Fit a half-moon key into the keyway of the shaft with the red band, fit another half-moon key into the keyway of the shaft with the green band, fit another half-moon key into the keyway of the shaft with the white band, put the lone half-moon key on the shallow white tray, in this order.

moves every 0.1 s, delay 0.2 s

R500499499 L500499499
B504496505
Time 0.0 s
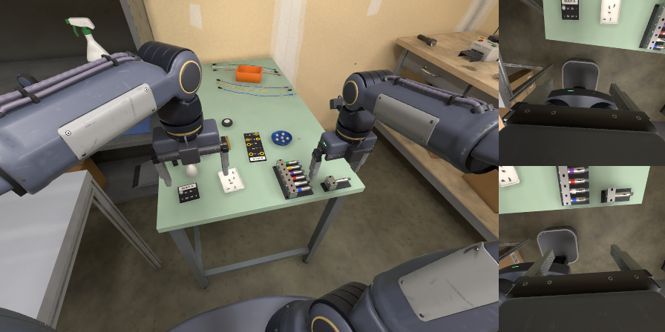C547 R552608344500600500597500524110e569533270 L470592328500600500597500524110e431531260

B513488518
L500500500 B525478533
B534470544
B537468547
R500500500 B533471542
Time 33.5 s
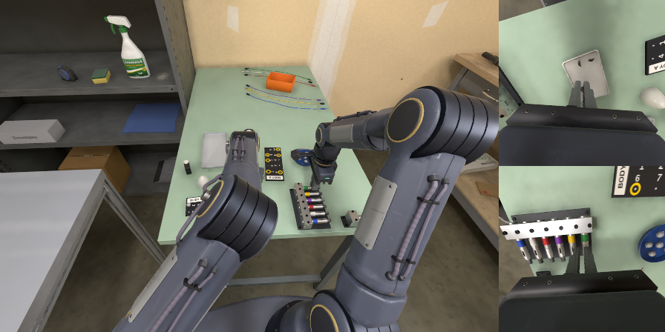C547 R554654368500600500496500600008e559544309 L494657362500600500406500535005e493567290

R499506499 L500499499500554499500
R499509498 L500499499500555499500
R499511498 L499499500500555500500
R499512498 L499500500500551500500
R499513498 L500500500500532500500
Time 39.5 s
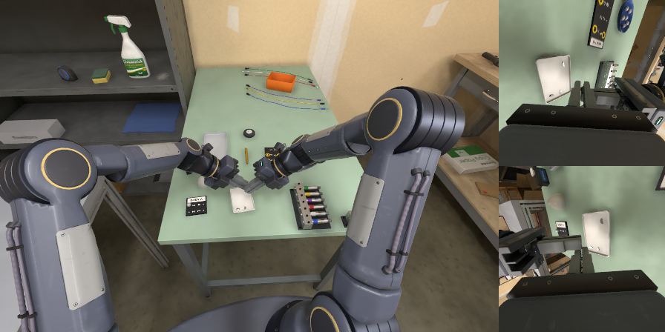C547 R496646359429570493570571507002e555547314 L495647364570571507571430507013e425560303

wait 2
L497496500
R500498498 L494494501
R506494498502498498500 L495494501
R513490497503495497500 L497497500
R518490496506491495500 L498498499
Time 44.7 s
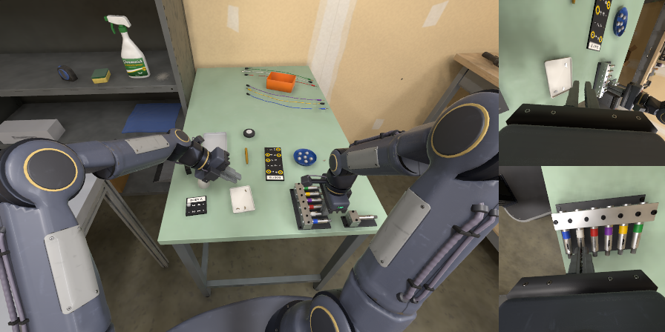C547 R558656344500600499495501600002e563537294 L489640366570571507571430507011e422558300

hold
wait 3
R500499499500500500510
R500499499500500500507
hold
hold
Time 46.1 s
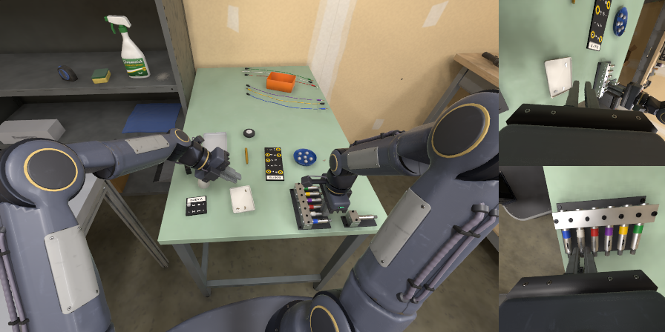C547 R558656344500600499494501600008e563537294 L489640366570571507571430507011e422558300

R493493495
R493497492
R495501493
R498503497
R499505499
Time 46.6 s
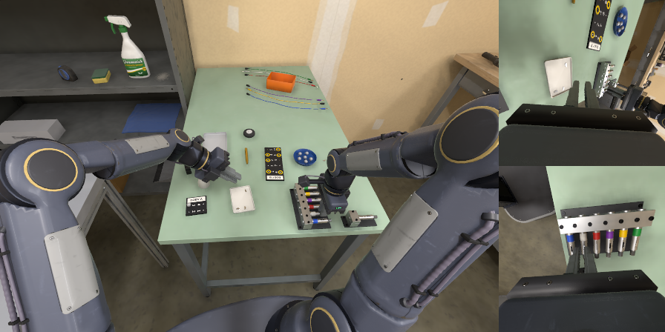C547 R555654342500600500496500600008e563536291 L489640366570571507571430507011e422558300

R500506499
R500506499
R500508499
R500510498
R500512498
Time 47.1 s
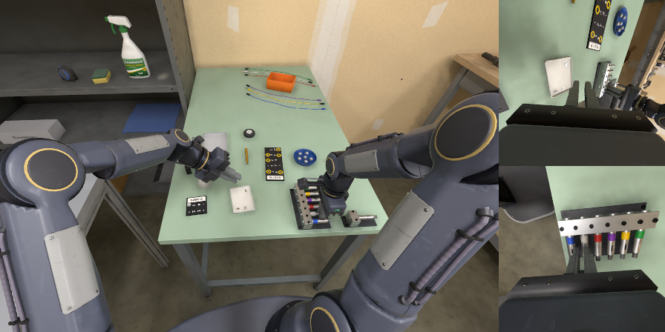C547 R555656342500600501496499600007e563536293 L489640366570571507571430507011e422558301

hold
R500512498
hold
hold
hold
hold
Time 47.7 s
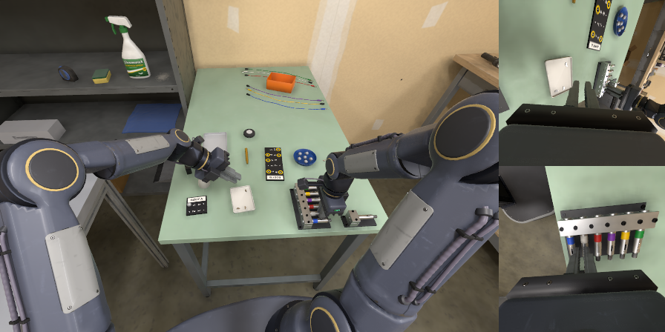C547 R555656343500600501496499600007e563536293 L489641367570571507571429507011e422558301

R500500498498500500508
R501487500498502500500
R504474511499508500500
R507469524500513500500
R510479537500516500500 L500499498
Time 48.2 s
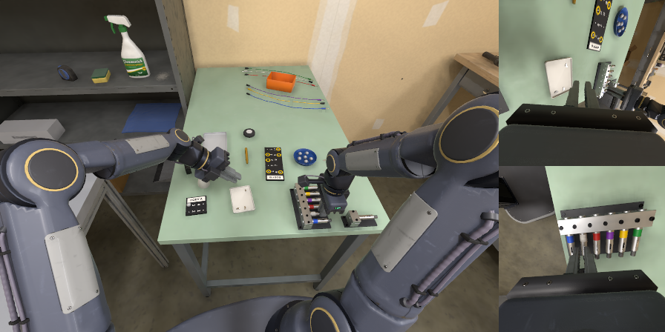C547 R555652343500600500498500600008e563536291 L489640366570571506571430507011e422558300

R512493545500517500500
R514500549500517500500
R514500548500516500500
R513500547501516499500
R513500548501516499500
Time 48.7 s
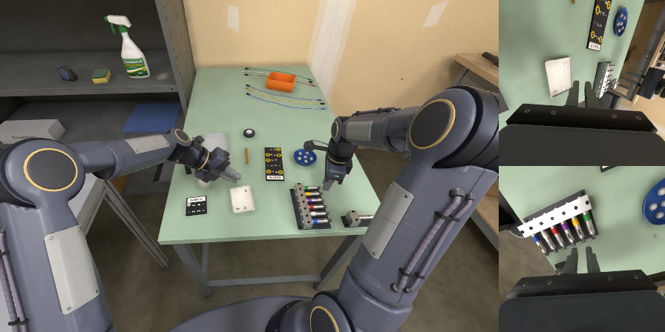C547 R562646365499600499527501596015e561539300 L489640366570571507571430507011e422558300

R514501549501516500500
R514501548501516500500
R514502549501517500500
R513505546500516500500
R511514540500515500500
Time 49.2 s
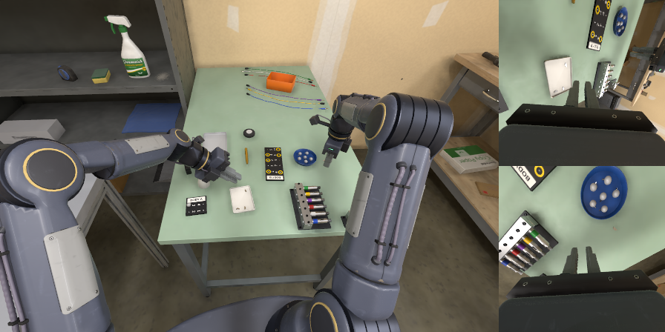C547 R569646391500600499555501584015e558552319 L489640366570571507571430507011e422557300

R508523532501514500500
R506526522501512499500
R504521511501512499500
R501511504501527500500
R500502501501544500500
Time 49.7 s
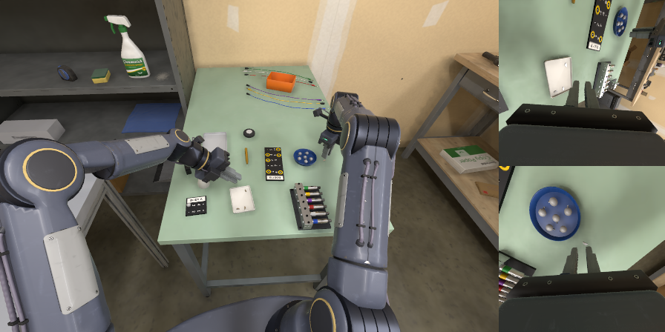C547 R574656408500600499574501567015e557572335 L489640366570571507571430507011e422557300

R499499499501553499500e488501504
R499499499500555499500
R499499499500554500500
R500499499500555500500
R499499498500554500500
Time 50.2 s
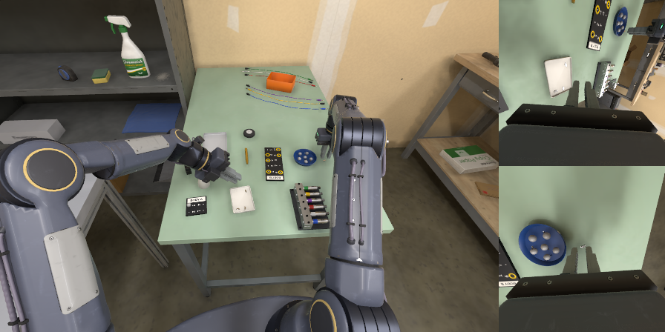C547 R575659409500600500599500490015e554574337 L489641366570571507571430507011e422557300

R499499499500555500500
R499498499501555500500
R500498499501551500500
R500499498500533500500
hold
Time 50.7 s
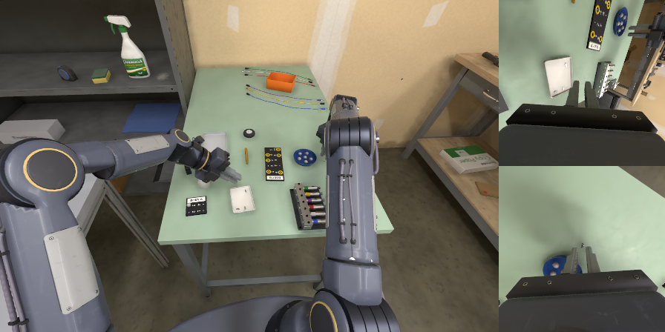C547 R575658409500600500545500411015e550575338 L489641366570571507571430507011e422558300

R499499499
hold
R500500499500500500500
R501505499500501500500
R501511499
R501511499
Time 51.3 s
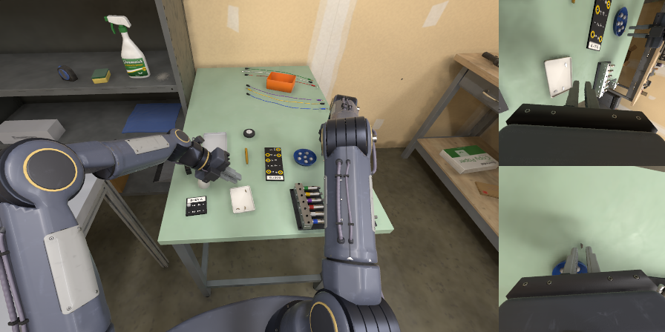C547 R575659409500600500527500404015e548575339 L489641366570571507571430507011e422558300

R501509499
R500506499
R499505499
hold
hold
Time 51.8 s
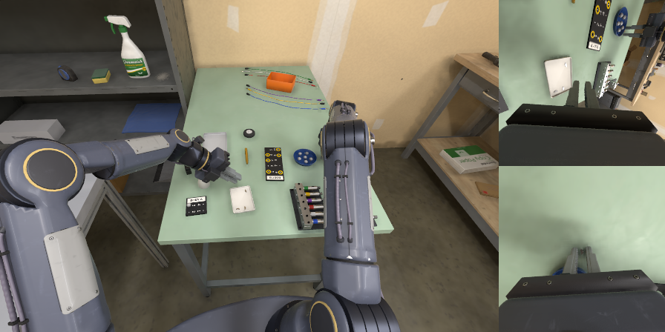C547 R575664409500600500527500404015e549578340 L489641366570571507571430507011e422558300

R499501499500501500500
hold
hold
hold
R499500499500500500491
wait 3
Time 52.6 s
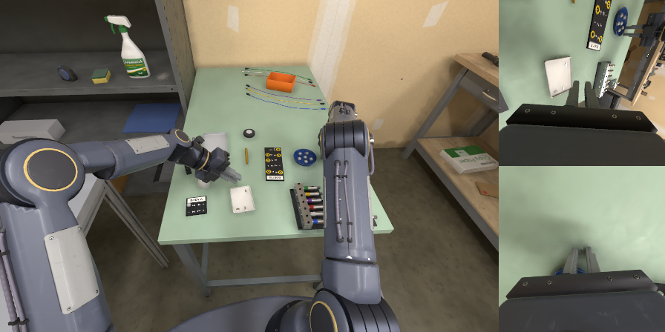C547 R575664409500600500526500403015e549578340 L489641366570571507571430507011e422558300

R500500498
hold
R500500498500500500497
hold
hold
R500486499500498500508e497497499 L492492498
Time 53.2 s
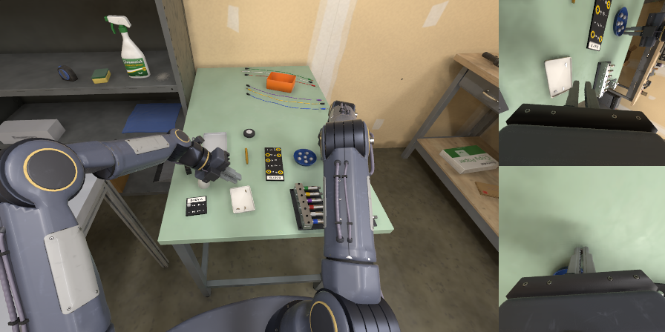C547 R575664409500600500526500403004e549578340 L489641366570571507571430507011e422558300

R498472498500496500500 L482484496
R491459495500492500500 L470479493
R483458489500488500500 L463480490
R470470482500486500500 L462482489
R458485476500485500500 L463485488
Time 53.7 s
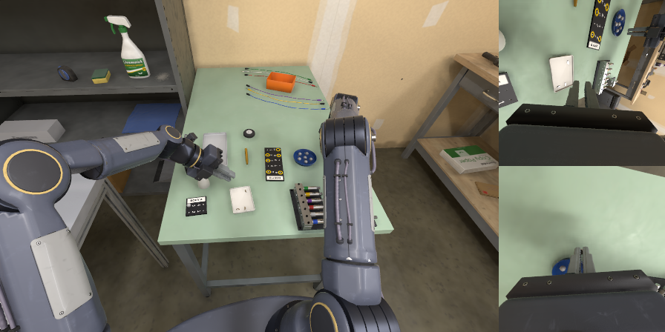C547 R574655408500600500532500405004e547573338 L482636365570571507571430507011e419555296

R452495472500485500500 L470489490
R453498472500486500500 L479492493
R453499473499486500500 L490495496
R453499473499486500500
R453499473500486500500
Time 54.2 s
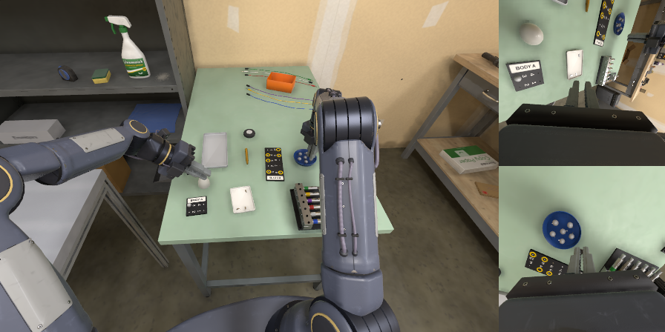C547 R553647397500600501556501417004e538556326 L466629360570571507571429507011e412551288

R454499473500486500500
R453499472500486500500e481488482
R452499472500486500500e481490482
R453499473500486500500e483492484
R454500473500486500500
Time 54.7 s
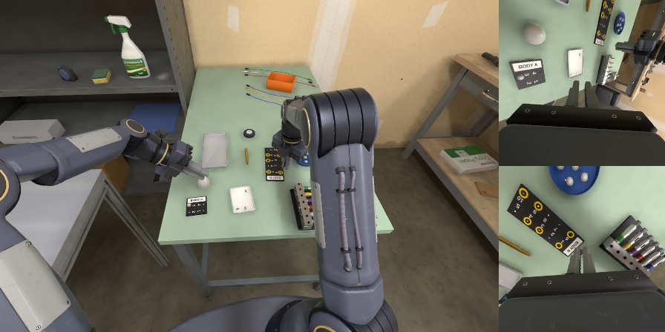C547 R528647383500600500575500434004e528547316 L465628360570571507571430507011e411550287

R452500472500486501500
R454502473499486500500
R459511476499486500500
R465521480500487500500
R477524487500490501500
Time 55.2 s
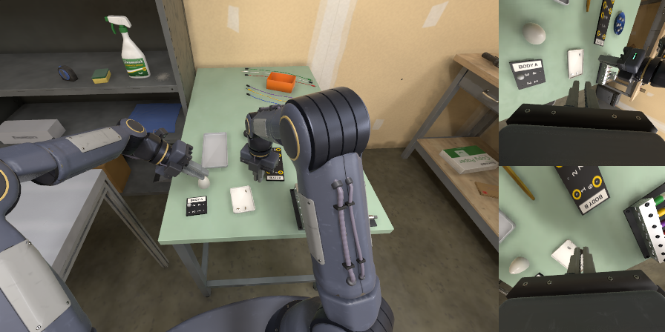C547 R503647370500600500590500456004e520543307 L465628360570571507571430507011e412550287

R487521492500493501500
R496512496
R499503498500499500500
L500499499
hold
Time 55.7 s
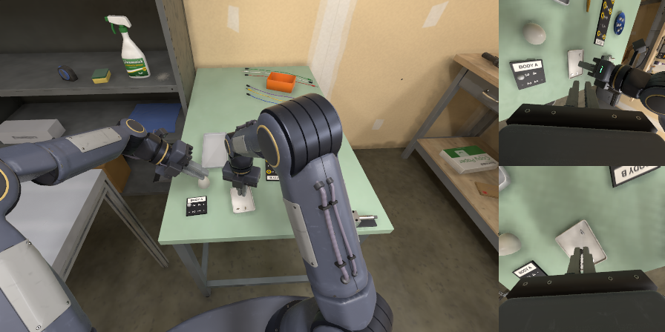C547 R492657363500600500596500471004e514546309 L465628360570571507571430507011e412550287

hold
hold
R502499500
hold
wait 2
R500506499
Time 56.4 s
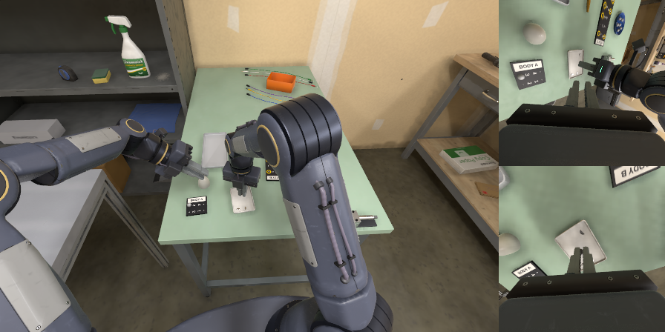C547 R492657363500600500596500471004e514546309 L465628360570571507571430507011e412550287

R500512500
R500513500
R500509500
R501506499
R501504499501500500510
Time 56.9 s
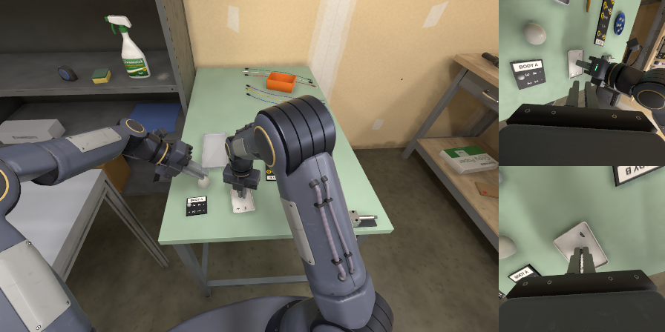C547 R492661364500600500596500471004e513548311 L465628360570571507571430507011e412550287

R500502499501500500506
hold
hold
R501500499
hold
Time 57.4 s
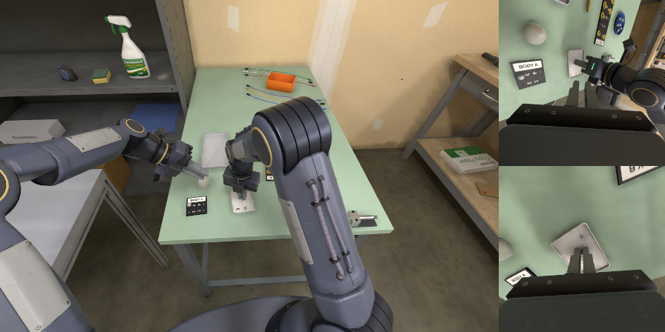C547 R492663364500600500596500471011e512549312 L465628360570571507571430507011e412550287

hold
hold
R501489499
R501477499500500500540
R500465499
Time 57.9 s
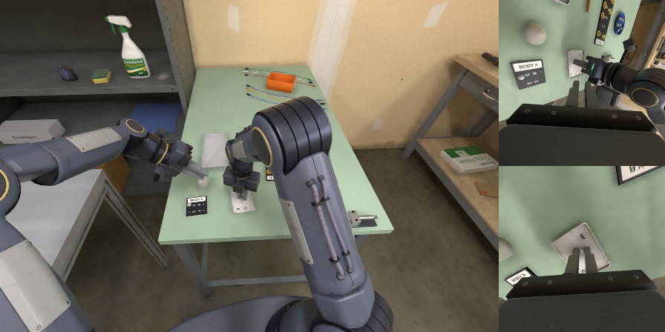C547 R492663364500600500596500471010e512549312 L465628360570571507571430507011e412550287

R501459497
R504458492
R507459486
R510464481
R511469478
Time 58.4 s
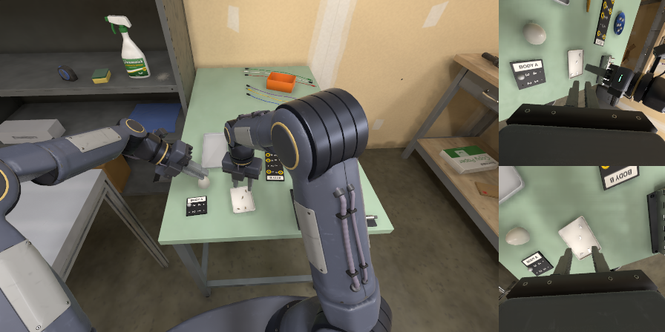C547 R493644362500600500596500471044e518541303 L465628360570571507571429507011e412550287

R509477481
R507484486
R504492492
hold
R500499499
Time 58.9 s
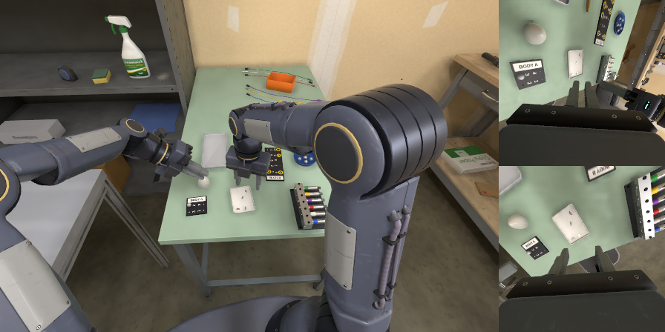C547 R497631353500600500596500471050e528534292 L465628360570571507571430507011e412550288

hold
hold
hold
hold
hold
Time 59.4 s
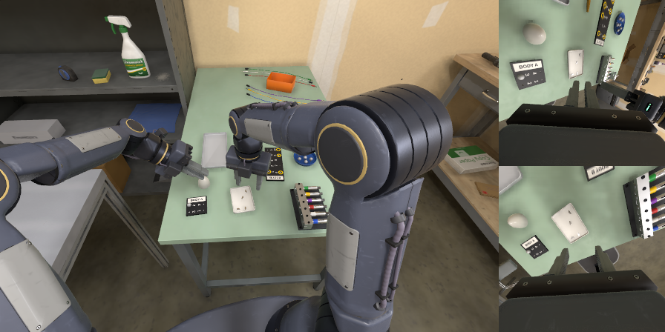C547 R497631353500600500596500471050e528534291 L465628360570571507571430507011e412550288

hold
hold
hold
hold
hold
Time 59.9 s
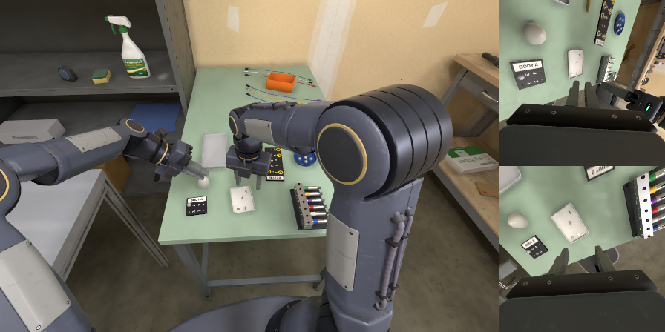C547 R497631353500600500596500471050e528534291 L465628360570571507571430507011e412550288

done
